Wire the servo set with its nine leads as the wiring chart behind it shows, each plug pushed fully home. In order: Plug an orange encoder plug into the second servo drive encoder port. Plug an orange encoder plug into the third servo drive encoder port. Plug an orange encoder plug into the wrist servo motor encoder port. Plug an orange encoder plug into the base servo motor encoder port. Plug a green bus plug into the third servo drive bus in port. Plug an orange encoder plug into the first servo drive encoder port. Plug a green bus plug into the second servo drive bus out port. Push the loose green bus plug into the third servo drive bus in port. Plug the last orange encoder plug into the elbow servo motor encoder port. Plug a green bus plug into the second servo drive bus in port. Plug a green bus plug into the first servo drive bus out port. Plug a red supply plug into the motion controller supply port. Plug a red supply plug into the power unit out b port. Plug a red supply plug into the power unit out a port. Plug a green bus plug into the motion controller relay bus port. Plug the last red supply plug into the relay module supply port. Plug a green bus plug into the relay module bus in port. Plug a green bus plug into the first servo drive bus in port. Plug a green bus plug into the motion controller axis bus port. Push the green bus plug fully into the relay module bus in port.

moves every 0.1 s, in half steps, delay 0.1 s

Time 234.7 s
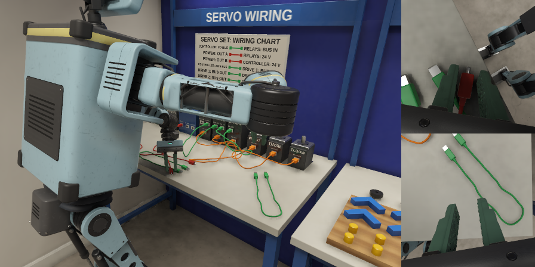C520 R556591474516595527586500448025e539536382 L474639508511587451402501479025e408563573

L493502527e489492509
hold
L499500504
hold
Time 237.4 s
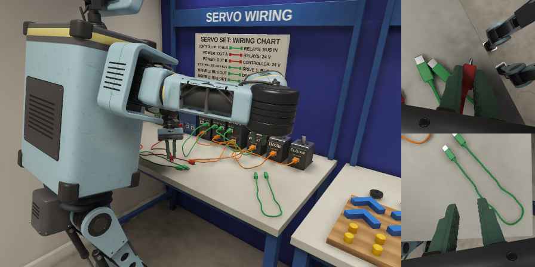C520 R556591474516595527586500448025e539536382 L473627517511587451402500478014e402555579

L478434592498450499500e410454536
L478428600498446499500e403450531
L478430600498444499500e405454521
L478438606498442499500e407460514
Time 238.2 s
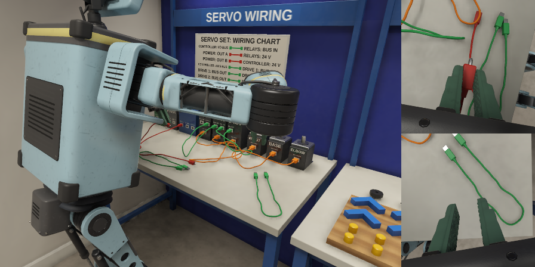C520 R556591474516595527586500448025e539536382 L464602561545585474450500413015e364537588

L481524616501436498500e460504495
L479530615501436498500e470508494
L476528616501434496500
L476530616503434499500
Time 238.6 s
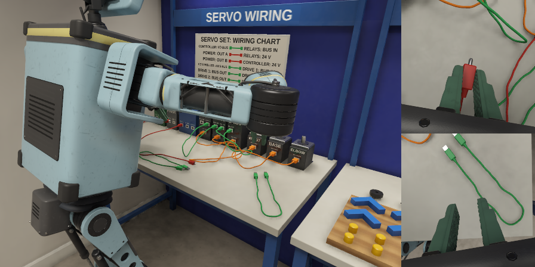C520 R556591474516595527586500448025e539536382 L459606587554584497496499400015e355538586

L475532616503434499500
L476528616503434499500
L475530616503436499500
L478534613503440499500e528518503
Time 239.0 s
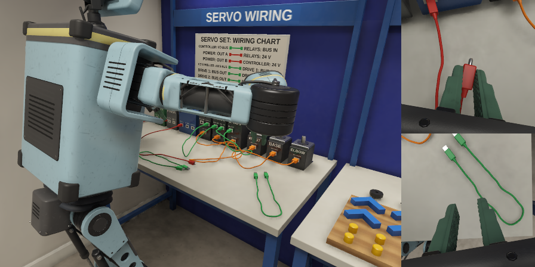C520 R556591474516595527586500448025e539536382 L454613613550583525545500411015e354542586

L485538604503446497500e543520504
L503544587503462499500
L519548565502480501500
L527548547502492501500
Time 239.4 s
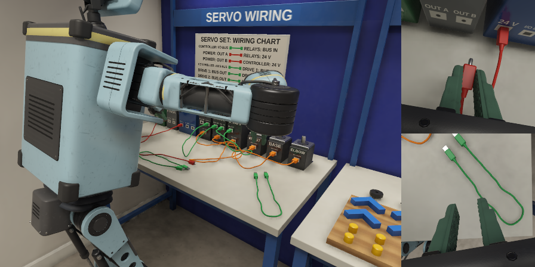C520 R556591474516595527586500448025e539536382 L451621635538582543575499434015e363546586

L525540533
L516524516
L508508502
hold
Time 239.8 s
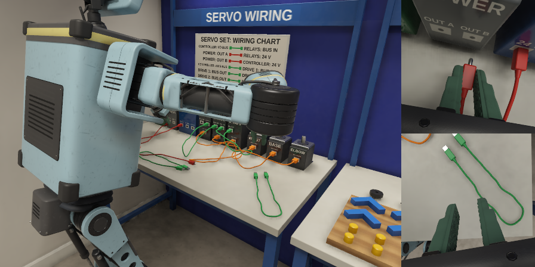C520 R556591474516595527586500448025e539536382 L455629643536582545578500437015e373552586

hold
hold
hold
L503502499
hold
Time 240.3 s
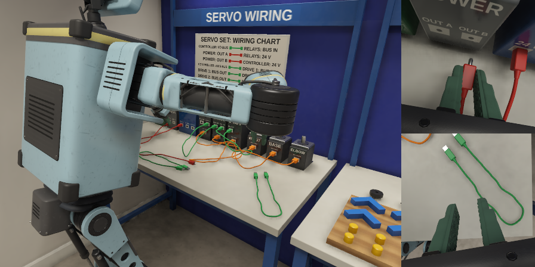C520 R556591474516595527586500448025e539536382 L455629643536582545578500437015e373552586

hold
hold
L502500513498500499500
L506502527
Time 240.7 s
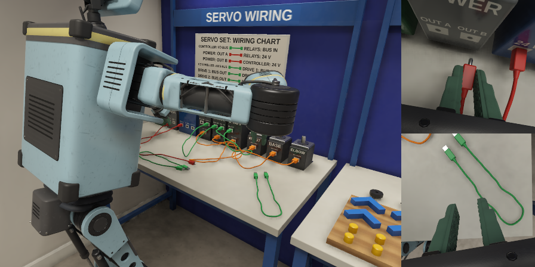C520 R556591474516595527586500448025e539536382 L456629643536582545578500437015e373552586

L510502527
L513500519500498500500
L512498514
L511500512
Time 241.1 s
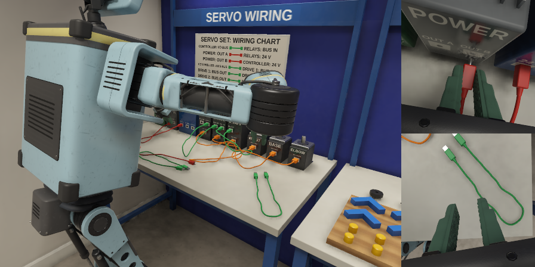C520 R556591474516595527586500448025e539536382 L458630648536582544578499438015e378554585

L509500511
L509500511
L513500517
L516500522
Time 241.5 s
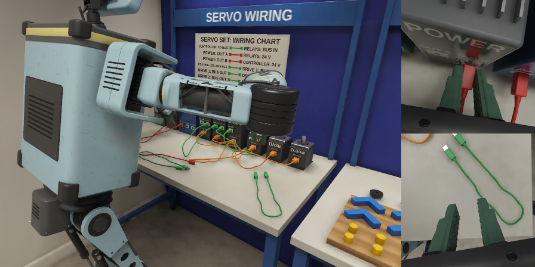C520 R556591474516595527586500448025e539536382 L459630650536583544578499438015e382555584

L515502520
hold
L504500508
L499500502
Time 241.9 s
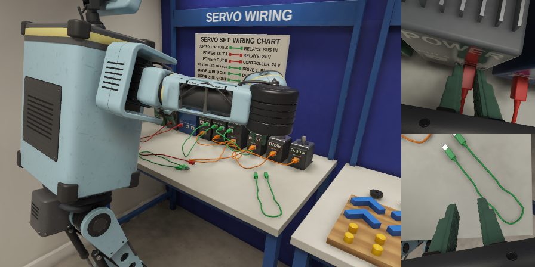C520 R556591474516595527586500448025e539536382 L460630651536583543578499438015e384555583

L498500499
Le501494503
hold
hold
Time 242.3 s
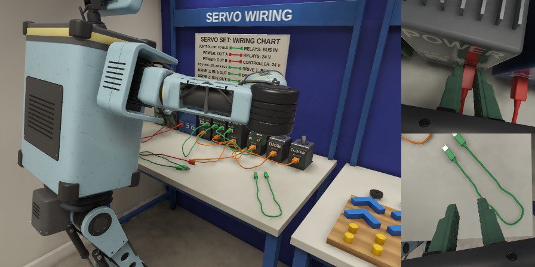C520 R556591474516595527586500448025e539536382 L460630651536582544578499438015e383554584

L500500500500500500515
L500500500500500500510
hold
hold
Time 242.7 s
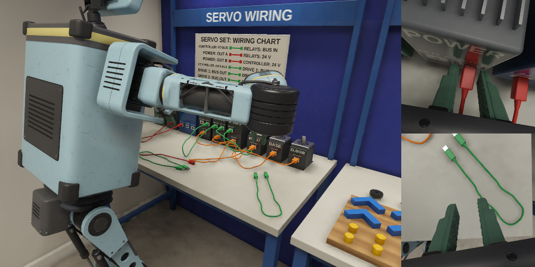C520 R556591474516595527586500448025e539536382 L460630651536582544578499438025e383554584

L498498499
L492476491
L485450482
L469432465500498500500
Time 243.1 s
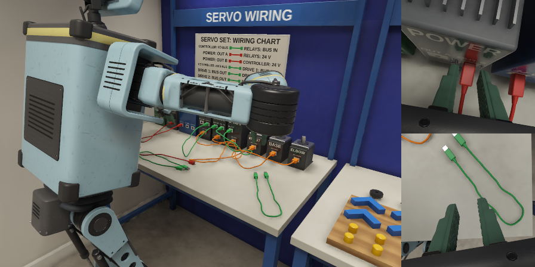C520 R556591474516595527586500448025e539536382 L459626650536582544578499438025e381553585

L454430447497494501509
L434448445497474501500
L418474448497452501500e433476499
L413498452497438503500e453488497
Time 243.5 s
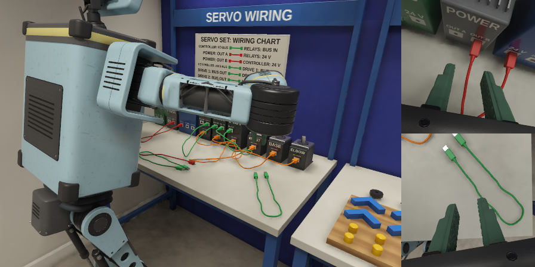C520 R556591474516595527586500448025e539536382 L447613639529583548586499449034e364544587

L415510457495434503500e470500496
L418516461496434501500e478506495
L416516462496432501500
L414518459495432503500
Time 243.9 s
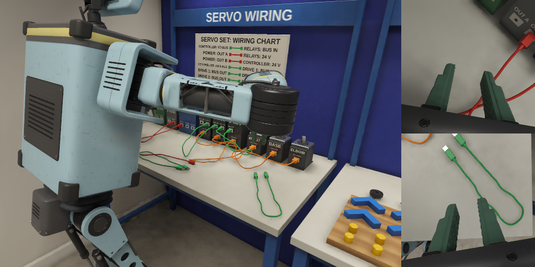C520 R556591474516595527586500448025e539536382 L429615630504584554600498495034e355543586

L415520457495432503500
L418518456496432501500
L420518455496434499500e480506496
L421530459498438499500
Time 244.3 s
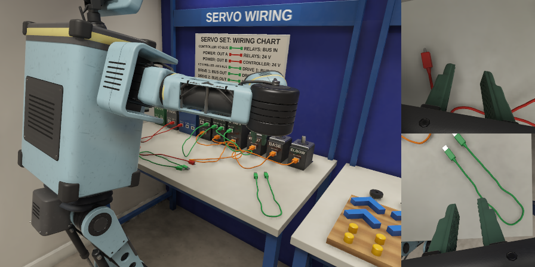C520 R556591474516595527586500448025e539536382 L410619620478586546589499545034e351546585

L429544466497446501500
L451554482497466501500
L478558497498488499500
L495540503
